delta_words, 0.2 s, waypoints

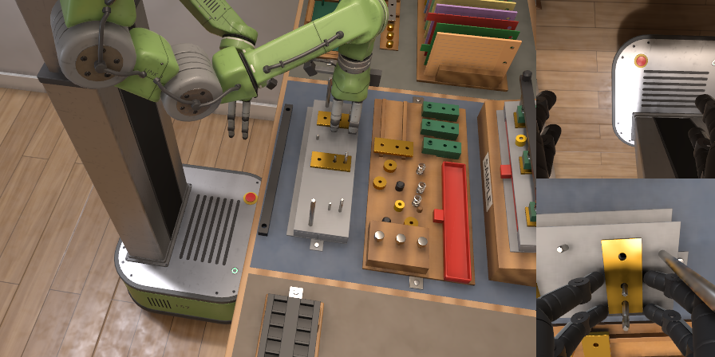R 151 830 714, 0 100 0, 18 0 98, 37, tips 18 -28 147, 18 25 147, -18 26 147, -18 -26 147. L -74 1090 955, 0 100 0, -16 0 -99, 126, tips 18 74 147, 18 -74 147, -18 -74 147, -18 74 147. Base. Camera 1692, -1 83 56, 100 1 0

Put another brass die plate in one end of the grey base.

R down 1 tipaway 0 open 10t500498500i500508500m500504500r500494500 L right 0 tipaway 0 B500500500
